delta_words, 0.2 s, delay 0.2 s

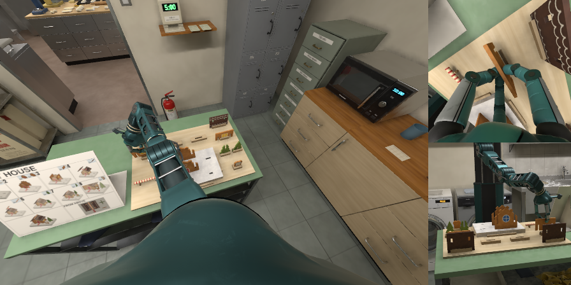R -383 631 411, -14 99 0, 67 10 74, 3, tips 0 -6 153, 14 8 153, -7 4 152. Base. Camera 730, 0 81 59, 100 0 0

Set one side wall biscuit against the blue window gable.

R right 18 up 24 near 6 tipaway 1 cw 10 close 3t500510495i488493494m510494493 B500500500
